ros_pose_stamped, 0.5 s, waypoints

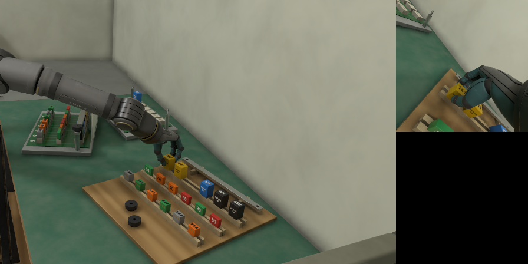R 641 -278 50, 20 5 -98, 95 22 21, 18, tips 13 22 104, 20 52 106, 5 53 105. Base. Camera 186 -1225 590, 45 80 -39, 89 -45 11
pose: {position: {x: 0.6413, y: -0.2780, z: 0.0498}, orientation: {x: 0.620, y: 0.777, z: 0.082, w: 0.065}}
gripper: {position: 0.0178}
thumb: {thumb_x: 0.0126, thumb_y: 0.0224, thumb_z: 0.1043}
index: {index_x: 0.0202, index_y: 0.0524, index_z: 0.1056}
middle: {middle_x: 0.0052, middle_y: 0.0533, middle_z: 0.1050}
base: {forward: 0.0000, left: 0.0000, turn_left: 0.000}

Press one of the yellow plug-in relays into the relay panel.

pose: {position: {x: 0.6508, y: -0.2315, z: 0.1136}, orientation: {x: 0.622, y: 0.776, z: 0.082, w: 0.065}}
gripper: {position: 0.0032}
thumb: {thumb_x: 0.0137, thumb_y: 0.0339, thumb_z: 0.1015}
index: {index_x: 0.0192, index_y: 0.0457, index_z: 0.1037}
middle: {middle_x: 0.0050, middle_y: 0.0486, middle_z: 0.1033}
base: {forward: 0.0000, left: -0.0001, turn_left: 0.000}
